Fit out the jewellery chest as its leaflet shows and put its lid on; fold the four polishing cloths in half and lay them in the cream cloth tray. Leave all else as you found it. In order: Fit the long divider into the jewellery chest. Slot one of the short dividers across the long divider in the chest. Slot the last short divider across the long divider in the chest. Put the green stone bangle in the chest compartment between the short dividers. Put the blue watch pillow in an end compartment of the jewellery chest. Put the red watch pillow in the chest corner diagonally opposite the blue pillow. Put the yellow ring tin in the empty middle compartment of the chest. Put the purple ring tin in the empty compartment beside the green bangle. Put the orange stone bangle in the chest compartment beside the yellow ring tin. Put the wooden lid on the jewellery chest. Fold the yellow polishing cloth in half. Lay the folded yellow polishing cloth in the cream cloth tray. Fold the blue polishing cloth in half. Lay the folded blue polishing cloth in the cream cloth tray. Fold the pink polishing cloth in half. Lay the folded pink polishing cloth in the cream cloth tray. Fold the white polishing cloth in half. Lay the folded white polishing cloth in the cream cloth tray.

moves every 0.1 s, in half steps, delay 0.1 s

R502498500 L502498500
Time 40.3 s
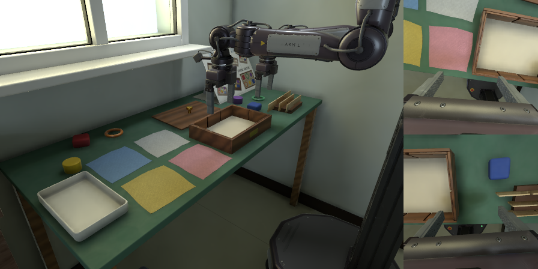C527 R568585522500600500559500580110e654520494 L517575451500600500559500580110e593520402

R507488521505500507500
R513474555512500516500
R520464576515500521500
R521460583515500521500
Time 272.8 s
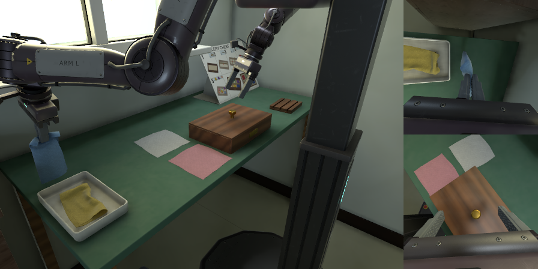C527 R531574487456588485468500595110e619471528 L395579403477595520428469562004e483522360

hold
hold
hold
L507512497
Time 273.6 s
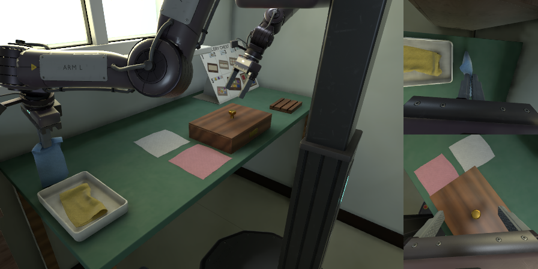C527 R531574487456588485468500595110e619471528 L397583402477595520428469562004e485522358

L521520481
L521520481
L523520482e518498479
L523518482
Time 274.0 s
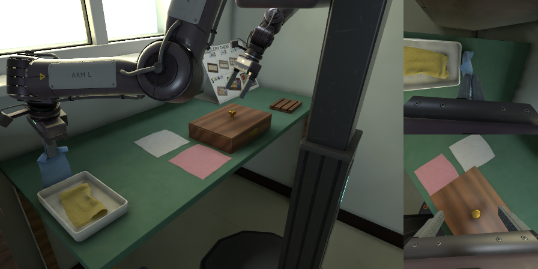C527 R531574487456588485468500595110e619471528 L401588398477595520428469562004e490523354

L524518480
L524518480
L524518480
L523518482
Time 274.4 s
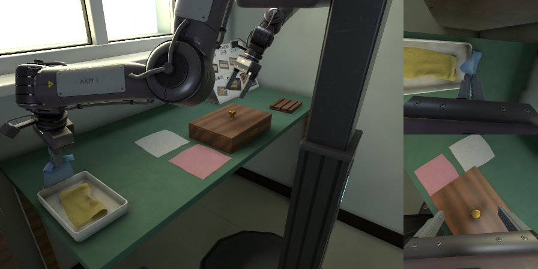C527 R531574487456588485468500595110e619471528 L405592394476595520428469562004e494523349

L524518480
L524518480
L523518482
L524518480
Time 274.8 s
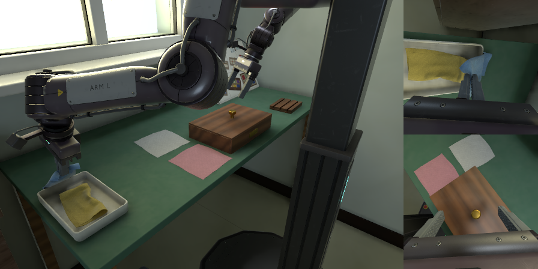C527 R531574487456588485468500595110e619471528 L411597389476595520428469562004e499522346

L524518480
L524518480
L525518482
L523516482
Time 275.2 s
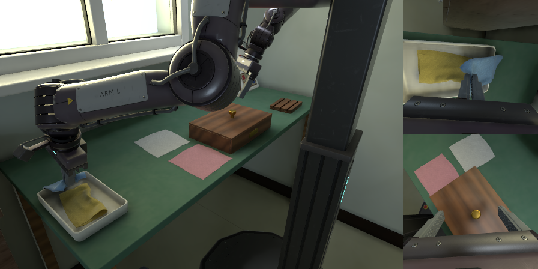C527 R531574487456588485468500595110e619471528 L416601385477595520428469562004e503522343

L524516480
L524518480
L524518480
L526516480
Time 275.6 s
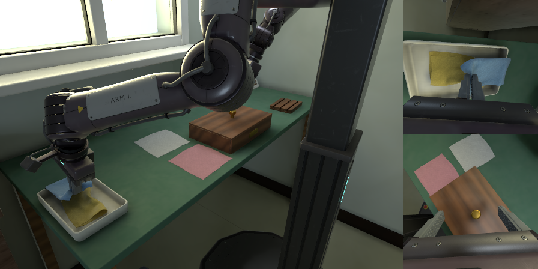C527 R531574487456588485468500595110e619471528 L420605381476595520428469562004e508521341

L524514480
L526512478e515492482
L526510478
L526508476
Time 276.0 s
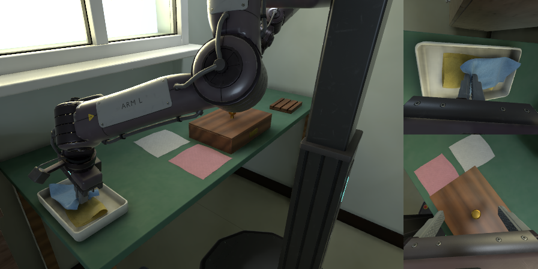C527 R531574487456588485468500595110e619472528 L426609377477595520428469562004e512520338

L526506480
L516504487
hold
hold
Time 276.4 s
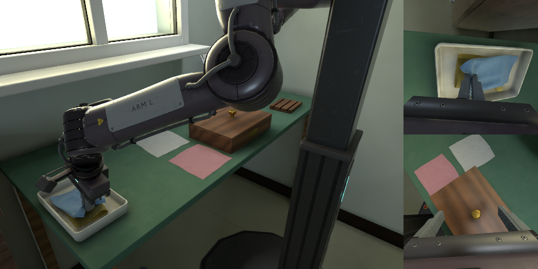C527 R531574487456588485468500595110e619472528 L430610373476595520428469562004e516518335

hold
hold
L502498498500500500522
L502500498500500500527
L505500497
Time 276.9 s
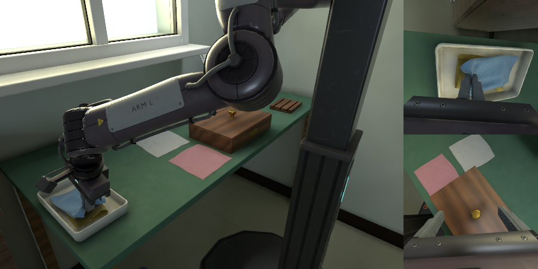C527 R531574487456588485468500595110e619472528 L430610373477595520428469562004e516518335

L505500497
L505498497
L507498495
L509494493
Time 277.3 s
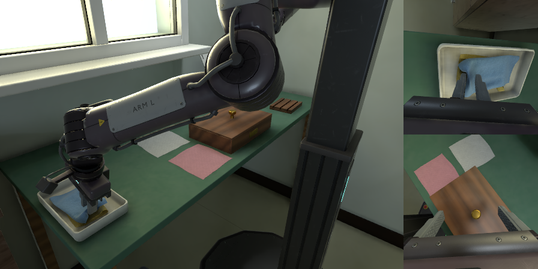C527 R531574487456588485468500595110e619472528 L431610372477595520428469562025e516518335

L510490491498500498500
L510484491495500493500
L510478491491500490500
L510470500488502486500
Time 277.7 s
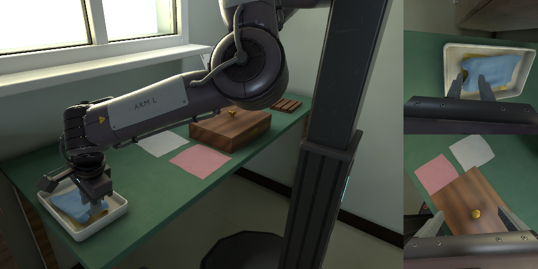C527 R531574487456588485468500595110e619472528 L433608371479596518427472563031e517518334

L511464510487504484505
L509460518485512483500
L511460520484518485500
L506476511489512490500
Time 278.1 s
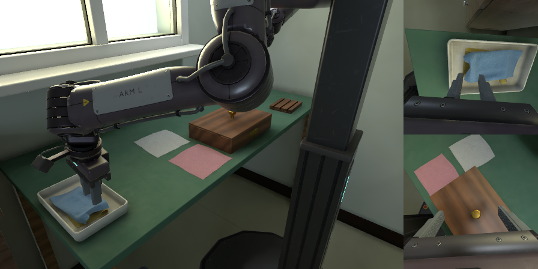C527 R531574487456588485468500595110e619472528 L435601372490599509428487568031e512519336

L504492503
hold
hold
hold
